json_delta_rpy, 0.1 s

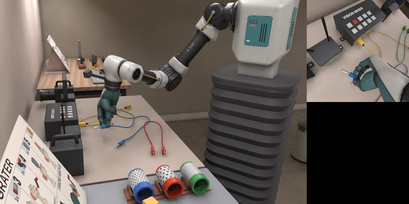R 446 -420 87, 32 41 -85, -32 -80 -51, 7, tips 14 36 124, 24 59 126, 6 57 125, -10 42 56, -22 42 51. Base. Camera 1169 239 503, -80 -50 -32, -54 84 4

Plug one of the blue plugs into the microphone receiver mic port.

{"arm": {"position": {"x": 4.5, "y": -0.3, "z": -4.8}, "rotation": {"roll": 3.2, "pitch": -0.3, "yaw": -3.7}, "grip": 0.00}}
